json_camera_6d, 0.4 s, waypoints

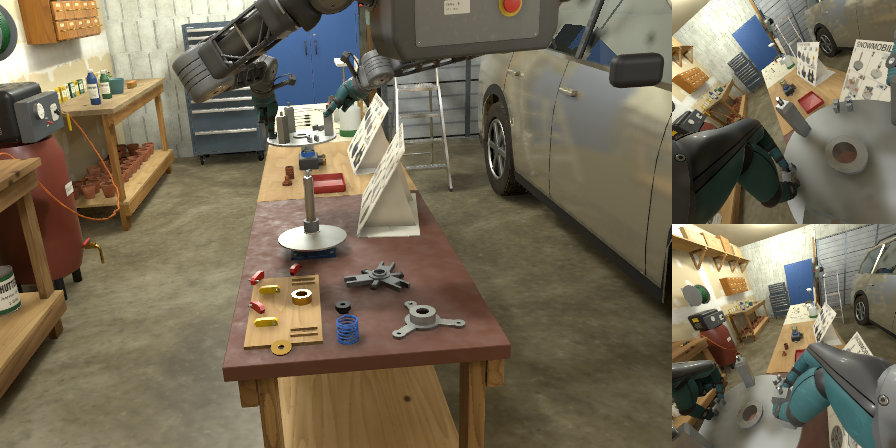R -22 -316 1772, -66 68 33, 10 -36 93, 7, tips 15 32 124, 15 63 125, 6 45 63, -10 43 56. L -185 -263 1808, 4 94 35, 10 34 -93, 12, tips 15 -27 124, 15 -63 126, 7 -45 63, -10 -43 55. Base. Camera 704, -6 -94 -34
{"right": {"position": [-0.022, -0.316, 1.772], "rotation": [-0.747, -0.644, -0.166, 0.100, -0.356, 0.929], "gripper": 0.007, "thumb": [0.015, 0.032, 0.124], "index": [0.015, 0.063, 0.125], "middle": [0.006, 0.045, 0.063], "ring": [-0.010, 0.043, 0.056]}, "left": {"position": [-0.185, -0.263, 1.808], "rotation": [0.994, -0.074, 0.080, 0.101, 0.342, -0.934], "gripper": 0.012, "thumb": [0.015, -0.027, 0.124], "index": [0.015, -0.063, 0.126], "middle": [0.007, -0.045, 0.063], "ring": [-0.010, -0.043, 0.055]}, "base": [0.000, 0.000, 0.000]}

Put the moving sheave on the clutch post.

{"right": {"position": [-0.010, -0.270, 1.738], "rotation": [-0.751, -0.613, -0.245, -0.025, -0.345, 0.938], "gripper": 0.000, "thumb": [0.022, 0.056, 0.115], "index": [0.019, 0.041, 0.116], "middle": [0.006, 0.045, 0.063], "ring": [-0.010, 0.043, 0.056]}, "left": {"position": [-0.171, -0.212, 1.755], "rotation": [0.973, -0.123, 0.197, 0.227, 0.326, -0.918], "gripper": 0.000, "thumb": [0.023, -0.051, 0.115], "index": [0.019, -0.041, 0.117], "middle": [0.007, -0.045, 0.063], "ring": [-0.010, -0.043, 0.055]}, "base": [0.000, 0.000, 0.000]}
